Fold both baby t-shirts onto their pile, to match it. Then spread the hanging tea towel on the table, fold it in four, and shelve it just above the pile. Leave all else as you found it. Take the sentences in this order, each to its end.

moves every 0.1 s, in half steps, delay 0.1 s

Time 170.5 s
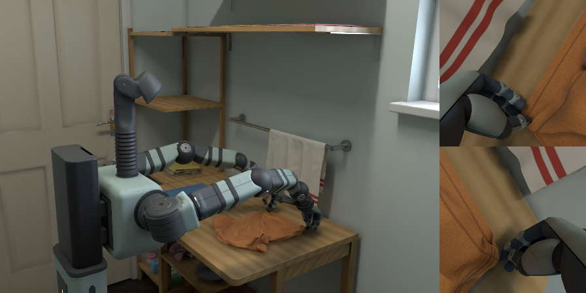C514 R585670626500600500569500572000t512552597i518541603m504534600r489547602e526601554 L554670671500600500407500462010t512473605i518452605m503450605r490450602e464604644

R502496501t501477508i500510503m499515506r500503500 L499498504t500502499i499494500m500495500r500495500
Rt501480508i500507503m499513506r500499500 Lt500497499i499498500m500499500r500498500
R499498497t501476508i500510502m499512505r500503500 L496498501t500502500i500496500m500496500r500495500
R499496497t501473508i500514502m499516505r500506500 L495494502t500505500i500493500m500494500r500493500
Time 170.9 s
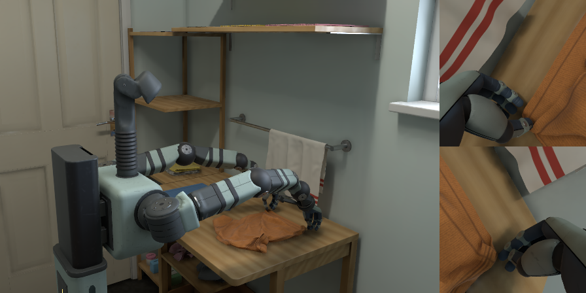C514 R586670626501600500569500572000t512551596i518540603m504535599r489549602e526602555 L555670671500600500407500462017t513476604i517447605m503446605r490446602e465605643

R499488496t500469509i501517502m499520506r500509500 L493488502t500506500m500493500
R498480493t500466510i502520503m498525507r500510500 L491482501t500505500
R497470490t499466510i502522503m498525508 L489472502
R496462488t499466510i503522505 L487462502
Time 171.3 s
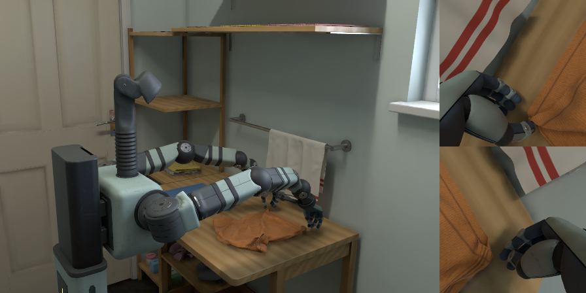C514 R586667625501600500569500572000t512550596i518540600m504538596r489558602e526601554 L554667672500600500407500462029t513481604i518440605m503440605r490440602e464603644

R494460485m498521507 L485458501
R494458485t498466509i503520506m498519507 L481458500
R487460483i503521506e502480482 L477460494
R478460478t497466508i504521506 L470460490498502499500
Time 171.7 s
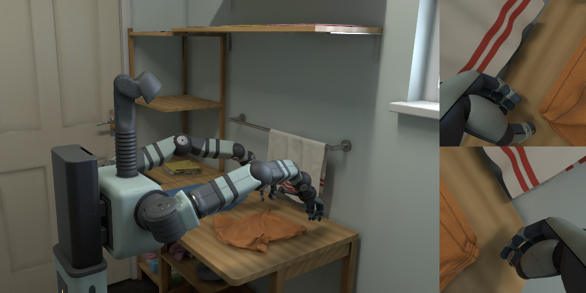C514 R585659623501600500569500572000t512550596i518541599m503542596r489561602e526595551 L551659672500600500407500462030t513482605i518440605m503439605r490439602e461597646

R468458470500498500500i504521507 L460458482
R460456463500496500500t496466508 L449456476500504500500e454456529
R449456457t498479504m500512505 L441456469
R444458453499498502500t500493501i499503501 L435458467500504500500
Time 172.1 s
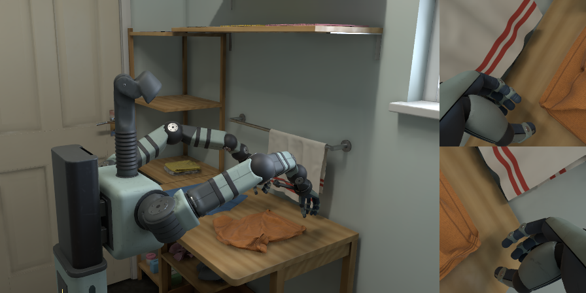C514 R578650616501600500568499574027t509520603i522561606m502557603r489561602e526587541 L543650668500600500407500464030t513482605i518440605m503439605r490439602e453586651

R440462452499496502500t501499501 L432462464
R438468451t502500501i498500500 L430468463
R440476452500498500500t502501500i497499499 L435476463499502502500
R443484455500498500500m501500500e495488446 L436484465499504502500
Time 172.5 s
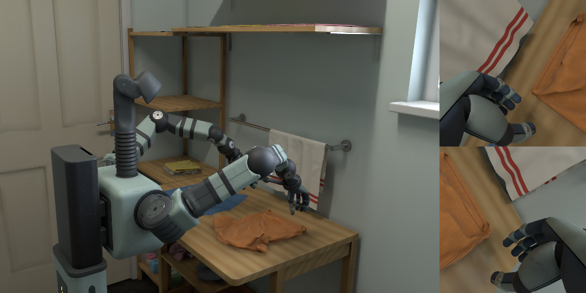C514 R566643606501600500566499575033t510516604i521562606m502561605r489561602e524578526 L529643661501600500406501466030t513482605i518440605m503439605r490439602e439576656

R447492458499496502500t501501500 L440492467500504500500
R450498460499496502500 L443498468500504500500
R450500462500496500500 L445500469499504502500
R450500462500496500500t501501500i499499500m500499500 L445500469499504502500
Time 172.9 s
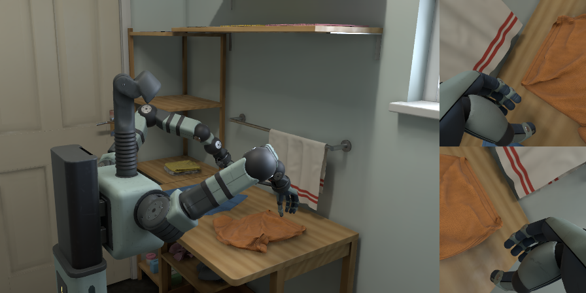C514 R555642597501600500565499576031t512517604i519561605m503561605r489561602e523576514 L516642654500600500405501468030t513482605i518440605m503439605r490439602e429571659

R448500461499496502500 L445500469500504500500e464496513
R450500462499496502500 L445500469500504500500
R449500464500496500500 L443502468498504499500
R448502461500496500500 L443504468500504500500
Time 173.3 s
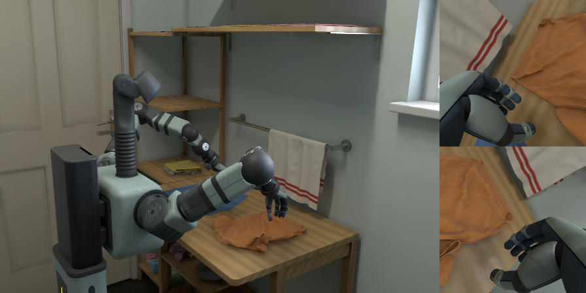C514 R545642589501600500562499578030t512518604i518561605m503561605r489561602e521575505 L505642647500600500404500471030t513482605i518440605m503439605r490439602e421569661

R448504461498496499500 L444504466500504500500
R448506461499496502500e493512464 L446504467499504502500
R447506463499496502500 L446506467499504502500
R453506465500496500500 L450508468500504500500
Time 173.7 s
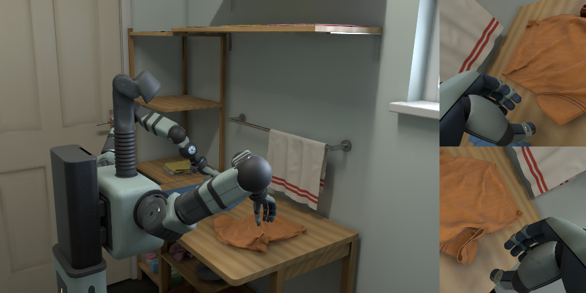C514 R534643581500600500560500580030t512518604i518561605m503561605r489561602e518576496 L493643640500600500403500474030t513482605i518440605m503439605r490439602e413568662

R469504479 L467504480
hold
R498500499
hold
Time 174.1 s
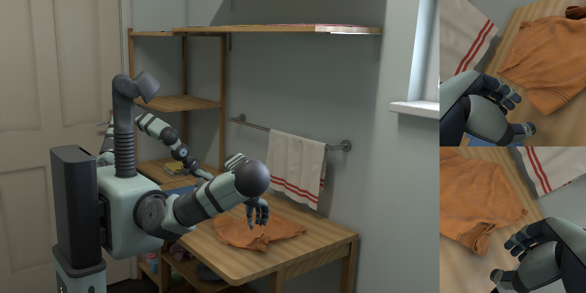C514 R529644577501600500559499581030t512518604i518561605m503561605r489561602e517577492 L488644637501600500403501475030t513482605i518440605m503439605r490439602e409567661

hold
hold
R496498501
L499498497
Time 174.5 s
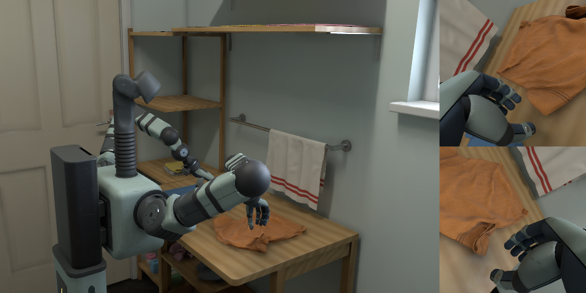C514 R529644577501600500559500581030t512518604i518561605m503561605r489561602e517577492 L488644637500600500403500475030t513482605i518440605m503439605r490439602e410567661

hold
R498498499
hold
hold
R496510511500496500500 L506512496500502500500
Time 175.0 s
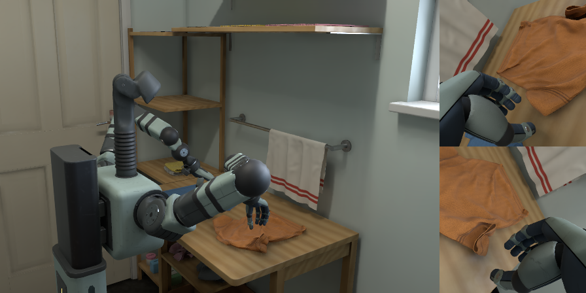C514 R529644577501600500559500581030t512518604i518561605m503561605r489561602e517577492 L488644637500600500403500475030t513482605i518440605m503439605r490439602e410567661

R494524523500492500500 L514524490500504500500t500499500m500501500
R493534532500492500500t501504500i500498500 L521534488500504500500
R492536535500490500500t500501500i500499500r500499500 L524538487500504500500i500501500r500501500
R490538537500490500500t500503500i500498500 L522540486500506500500e544522507
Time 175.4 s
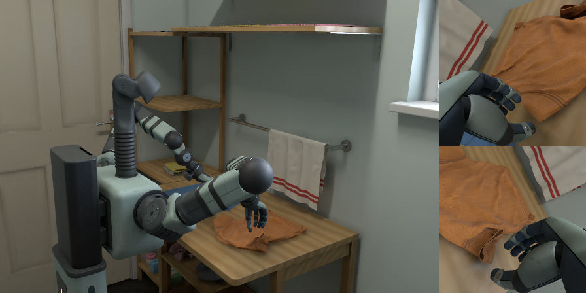C514 R528649582500600500555500584028t513519604i518560605m503561605r489561602e519577497 L492649635500600500403500478029t513481605i518440605m503440605r490439602e415568661

R490540537500488500500t501507499i500496499m500497500 L522540486500508500500t500499500m500501500
R491540533500488500500t500499500i500501500m500501500 L520538486500508500500i500501500
R494538530500488500500t500503500i500498500m500499500r500499500 L519538488500506500500t500499500i500501500r500501500
R494536523500486500500t500497501i500501501 L516536491501506498500t500496499i500502500m500501500
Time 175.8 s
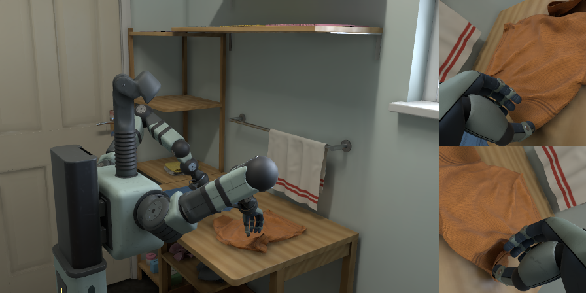C514 R526658590500600499547501588024t513523604i518558605m503560605r489560602e524579506 L497658632499600500402500483027t513481605i518441605m503441605r490440602e424572662

R494532519502486501500 L511534493501506498500t500499500i500501500
R496528511502490501500t500498500m500499500 L506530496500506500500
R498524506500492500500 L503526497
R497522503 L501520496500502500500
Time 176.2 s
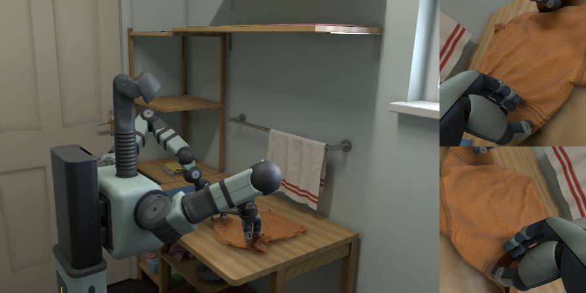C514 R526665593500600500540500592025t513521605i518558606m503559605r489559602e527583510 L499665631500600500401500487025t513479604i518442605m503442605r490441602e430576662

R497518501 L501516498
R498514499 L500512500
R498508499 L498510499
R498504499 L498506499
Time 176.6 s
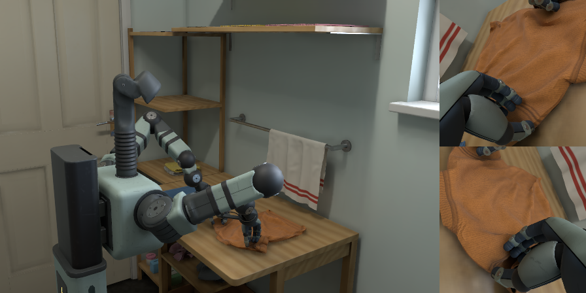C514 R526669594500600500539500592025t513521604i518558606m503559605r489559602e528585512 L500669631500600500401500487025t513480605i518442605m503442605r490441602e432579663

hold
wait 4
R499500502
hold
hold
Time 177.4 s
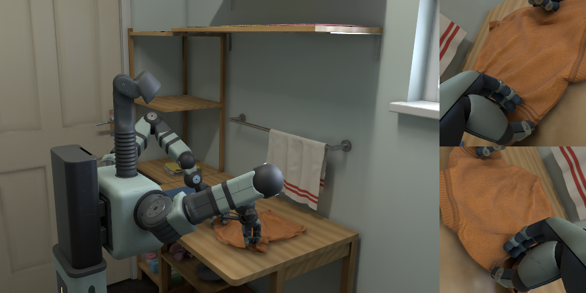C514 R526669594500600500539500592025t513520604i518558606m503559605r489559602e528586512 L500669630500600500401500487025t513480605i518442605m503442605r490441602e433579663

hold
R498500499 L498502499
R499506497 L498506499
R499510497 L498510499
R498510499e508516503 L498510499
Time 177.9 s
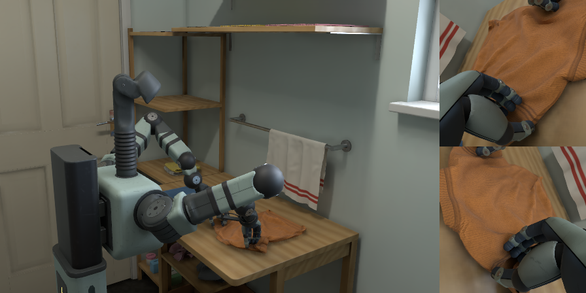C514 R526670594500600500538500592025t513520604i518558606m503559605r489559602e529586512 L500670631500600500401500487025t513480605i518442605m503442605r490441602e433580663

R496510499e508518501 L498510499499502497500
R496510499e506512502 L498510499
R496510499e503506503 L498512499500500500500
R498498499e502504501 L498498499500500500500
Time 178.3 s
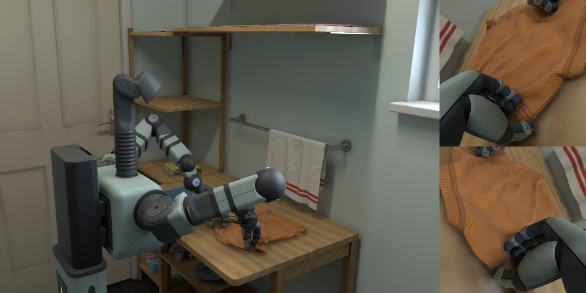C514 R526672594500600500539500592025t513520604i517558606m503559605r489559602e530589512 L500673630500600500401500488025t513480605i518442605m503442605r490441602e433582664

Ri500501500m500500501
hold
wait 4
R498502499 L500500500
Rm500500499 L500502500
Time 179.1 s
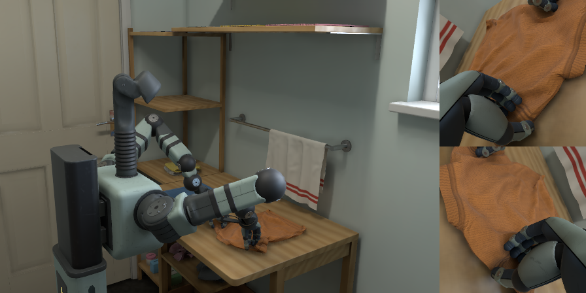C514 R526672594500600500539500592025t513520604i517558605m503558606r489559602e530589512 L500672630500600500401500488025t513480605i518442605m503442605r490441602e433581664

R498504499 L498504499
Ri501500500 L498506499
R499504497500500500500 L498506499
Rt500501500i501499500m500499501r500499500 L498506499t500498500i500501500m500502500r500502500
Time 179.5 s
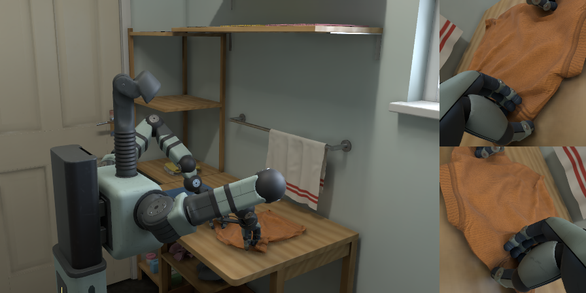C514 R526672594500600500539500592025t513520604i518558605m503558605r489559602e530589512 L500673630501600500401500488025t513480605i518442605m503442605r490441602e434582664

R498504499t500503500i500499500m500500501r500496500 L498506499t500495499i500502500m500501500r500505500
Rt501511498i499494499m500498500r500494500 L500506500t501488497i500506499m500503499r500506500
R497504501t501518495i499490498m500496499 L500504500t501481494i500510497m500505498
R499506502t501519494i499489497m500495498r500496500 Lt501483495r500503500
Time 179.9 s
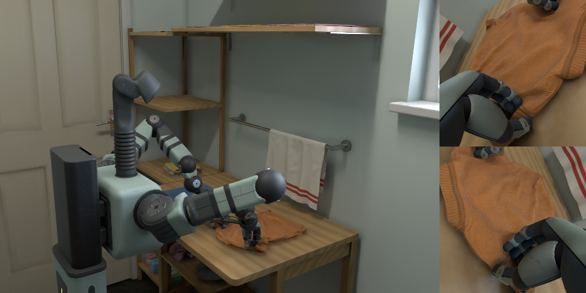C514 R526672594500600501539499592017t513526604i517555605m503557605r489555602e530589512 L500674631501600500401501488015t513472603i518446605m503445604r490446602e434582664

Ri500491497m500495498r500497500 L498504499i500507498m500504499r500502500
R498502499i500494498m500496499r500497500 L500504500i500505499m500503500r500503500
R498502499t501506498r500497500 Lt501494498
R499504502i500494499 L500504500t501493497i499506499m500503500r500503500
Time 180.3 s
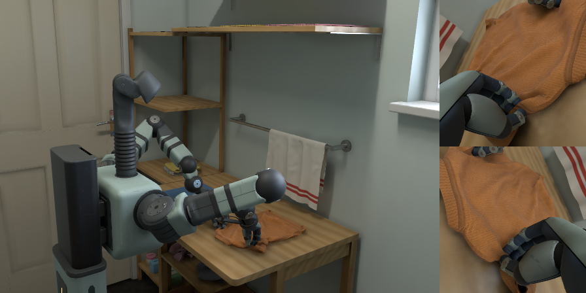C514 R526673595500600500539500592001t514537600i517549603m503551603r489551602e530590513 L501674631501600500401501488002t514464601i518451603m503449603r490449602e434583664

Rt501507497i500493498m500498500r500498500 L502504501t501492497m500503500
R499504502t501508497i500493498m500498500r500498500 Lt501491497i499507498m500503500r500502500
R499506502i500493498m500498500 L502504501i500507498m500503500r500502500
R499506504m500498500 Lt501490496m501503499r500502500
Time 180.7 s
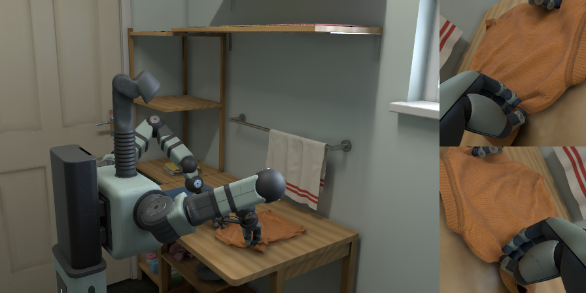C514 R526673595500600500539500592000t514537601i518548604m503550603r490548602e530590513 L501674631501600500401501488001t513464602i517451604m503451604r490451602e435583664

Rt501509497i499492498m500498500r500499500 L502506501t501489495i500508497m501503499r500502500
R499504502t501510496r500499500 L502504501m500503499r500502500
Rm500498500r500498500
Rt501511496i500491497m500498500
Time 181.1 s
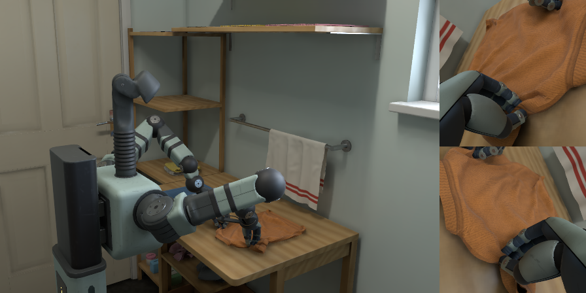C514 R526672596500600500539500592000t514536602i517548604m503548603r490547602e530589514 L502674631501600500401501488000t514464602i517451604m503451604r490454602e435583664

R500506500
Rm500498500r500499500
Rt501512495m500498499r500499500 Li500509497
Ri499490496m500497499 Lm501503499
Rr500499500
hold
R501504498
R501498498500502500500 L500496500500498500500
R503490499500506500500 L501486503
R504480499501508498500t501512495 L503476503501496498500t501488495
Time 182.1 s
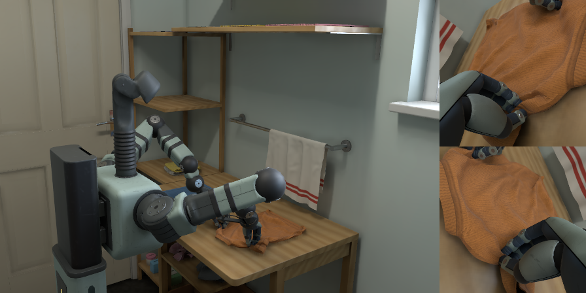C514 R527672596500600500539500592000t513537602i517548605m503546604r490545602e530589514 L502673631501600500401501487000t514464602i518451604m504452604r490454602e435583664

R504472501503508499500 L503470503501496498500
R504468501503508499500r500499500 L503466503501496498500m500504499r500501500
R506468502503510499500t501512495 L505466504501496498500
R506466502501510498500 L506464506501494498500
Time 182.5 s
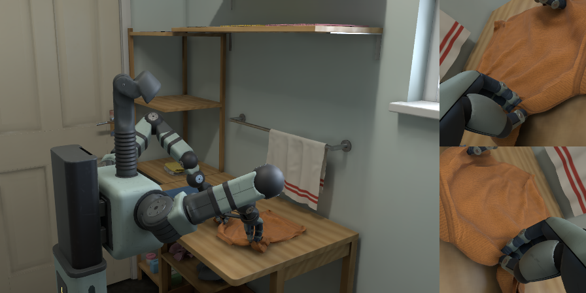C514 R528667596500600502544498590000t513537602i517548605m503546604r490544602e529586513 L503668632502600500401502485000t514464602i518451604m504452604r490454602e433579662

R508464503501510496500 L508462507501494496500
R509462503503510497500i500489496 L508458507503494497500
R511460504503512499500 L508458507
R513456505503510499500t501512495 L510456508501496496500
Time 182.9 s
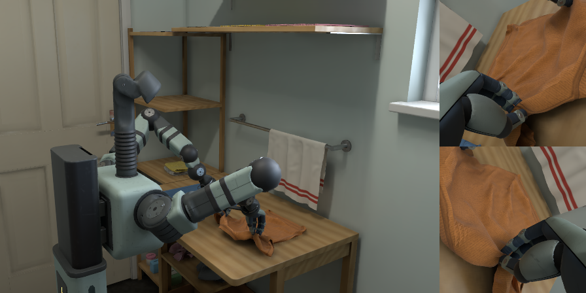C514 R530660597502600503551496586000t513537602i518548605m503546604r490544602e526581513 L505660633504600501402504481000t514464602i518451604m504452604r490455602e431574660

R513454506503506497500 L513452513
R514452509506504496500t501512495 L514450513502498494500
R518448510506502496500i498488496m500497499e493492489 L514448513503500492500e483492500
R520446511506500496500 L516446514501500492500
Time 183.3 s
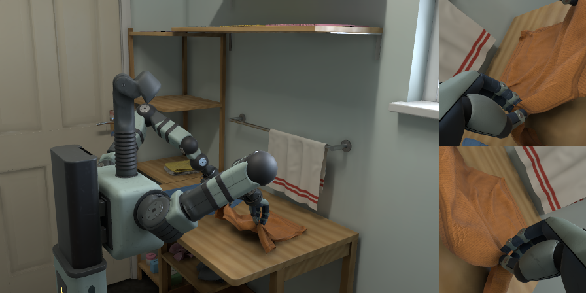C514 R533651598504600506555493583000t513538602i519548605m503546604r490544602e523577512 L508650636506600502403507479000t514464602i518451604m504452604r490455602e427570659

R523444512506500496500r500499500 L520444515500500494500
R525442513506500496500t502513494m501497499 L522442516502500494500
R525442513506500496500i500488495 L524442517503500492500
R526442515506500496500 L523442519503500492500
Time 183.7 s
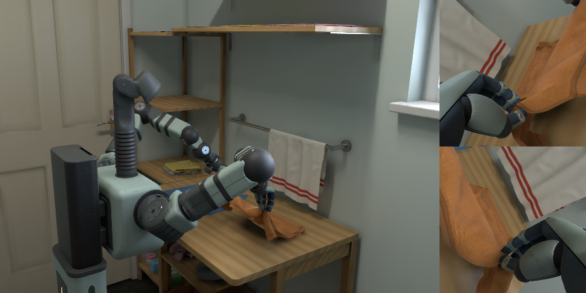C514 R538639601507599510555488582000t513537602i517548606m503546604r490543602e522575510 L513639639511599503403512479000t514464602i518451604m504452604r490455602e424568658

R528442518506500496500 L525442519501500492500
R528442518506500496500 L525444519501500492500
R528444516508500496500 L525444519503500492500
R526446515508500496500 L523446519503500492500
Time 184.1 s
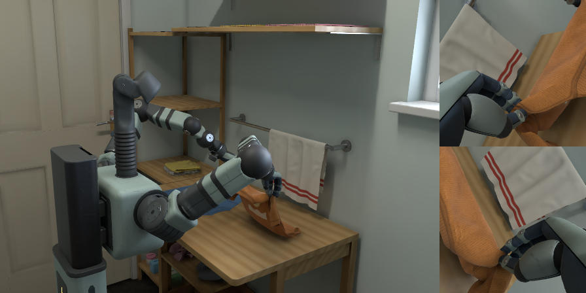C514 R544628604509599513555484582000t514537602i519548605m504546604r490543602e519572510 L518628643516599504404516479000t514464602i518451604m504452604r490455602e422566657

R525448515506500494500 L524448517501500492500
R526450515506500494500 L524450517501500490500
R526450517508500494500 L523450519503500491500
R525452515508500494500 L523452519503500491500i499510497e510500497
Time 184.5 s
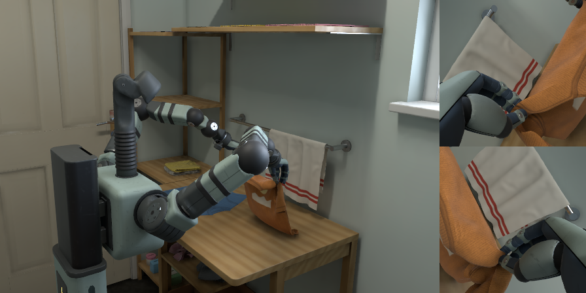C514 R550617608513598518554478581000t514537602i519548605m504546604r490543602e518570511 L524617647522598505405522479000t514464602i518451604m504452604r490455602e422564655

R525454515508500494500e502500513 L524454517503500491500t501488495e511502498
R525456515508500494500e503502516 L522456516501498492500
R525458515506500496500 L522458516501500492500t501487495m500504498r500501500
R523458514506500496500 L522458516501500492500
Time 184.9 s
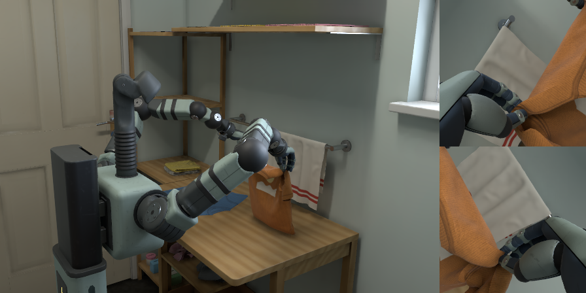C514 R556606612517596525553470580000t514537602i519548605m504546604r490543602e518569513 L530606651528596507407529480000t514464602i517452605m504452604r490455602e424564653

R523460514506500494500 L522462516503500492500i500510496
R523464514508500494500 L521464513503500492500t501487494i500511496m500505498
R521466513508500496500 L521466513503500492500
R521468513505500498500 L519468513501500492500
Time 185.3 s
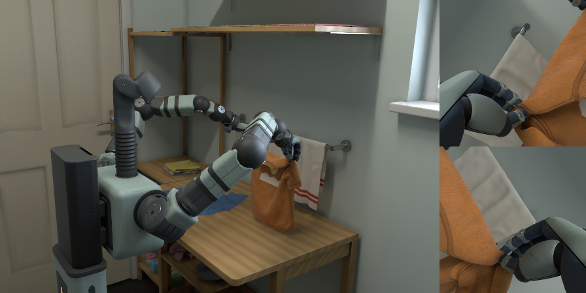C514 R561598615520594528552466578000t513537602i519548605m504546604r490543602e517568516 L535599654533594508408534480000t514464602i518451605m504452604r490456602e426563652

R519470513506500496500 L518470515501500492500r500501500
R518474510 L516472514502500494500t501486494
R516474510505502498500 L515474512502500494500
R514476509505502498500 L514476509502500494500
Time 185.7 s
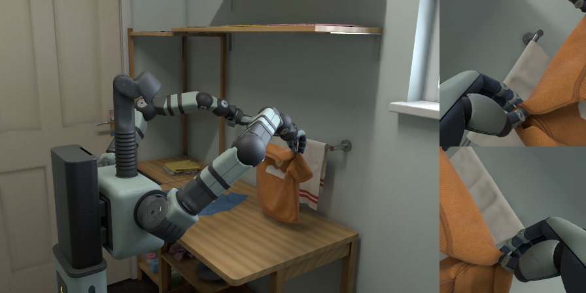C514 R566592618522592532551461577000t513537602i519548605m504546604r490543602e516567520 L539592657538592508410539480000t514464602i518451605m504452605r490456602e429563650

R512480508504500495500 L512480508
R507488504 L505488504501500498500
R500494500
hold
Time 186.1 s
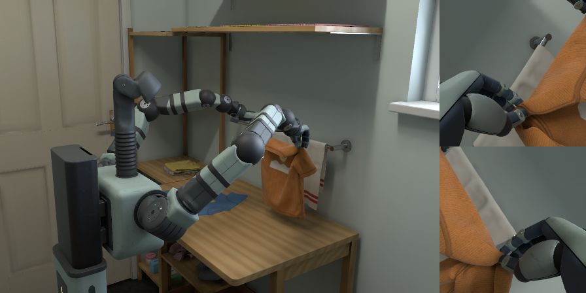C514 R569588620524591535550458576000t513537602i519548605m504546604r490543602e516567522 L543588659540591509411541481000t514464603i518451605m504452605r490457602e431563648

hold
hold
L498498499
hold
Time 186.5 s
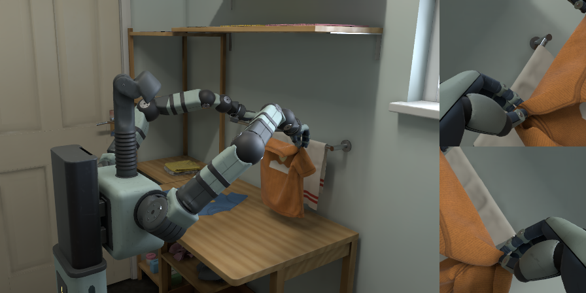C514 R569587620524591535550458576000t513537602i519548605m504546604r490543602e516567522 L543587659541591509411542481000t514464603i518451605m504452605r490457602e431563649

hold
hold
hold
hold
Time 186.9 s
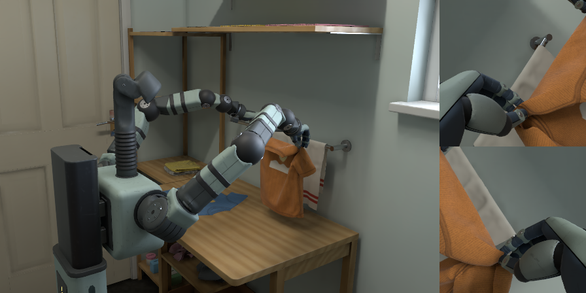C514 R569588620524591535550458576000t513537602i519548605m504546604r490543602e516567522 L543587659541591509411542481000t514464603i518451605m504452605r490457602e431563649

hold
hold
hold
hold
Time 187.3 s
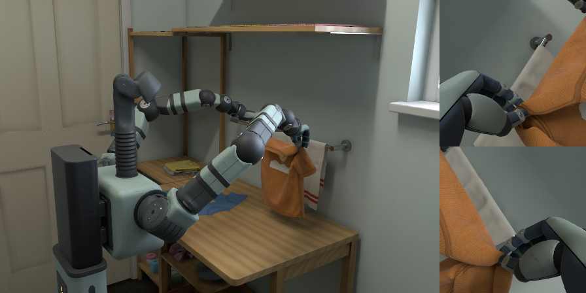C514 R569588620524591535550458576000t513537602i519548605m504546604r490543602e516567522 L543587659541591509411542481000t514464603i518451605m504452605r490457602e431563649

hold
hold
hold
hold
R509500505 L506498506
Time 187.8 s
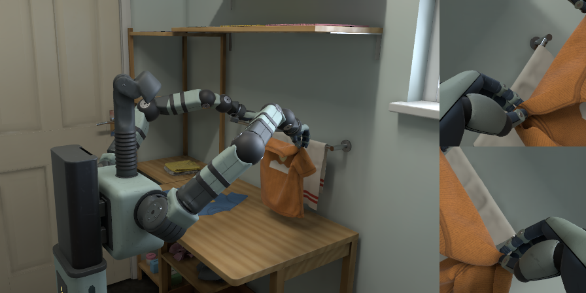C514 R569588620524591535550458576000t513537602i519548605m504546604r490543602e516567522 L543587659541591509411542481000t514464603i518451605m504452605r490457602e431563649

R520500511 L516500514500498500500
R525502515 L523502519
R525502515500502500500 L523504519
R523502514 L519502517501498498500
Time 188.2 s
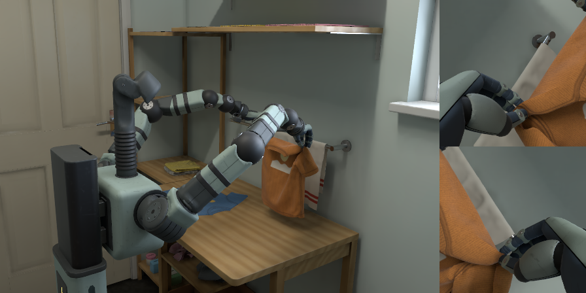C514 R573588622524591535550458576000t513537602i519548605m504546604r490543602e517568526 L546588662540591509411541480000t514464603i518451605m504452605r490457602e435565647

R519504513502502501500 L518504517
R520504511 L516504514
R520506509500502500500 L517508512
R516510508500502500500 L514508513501498498500
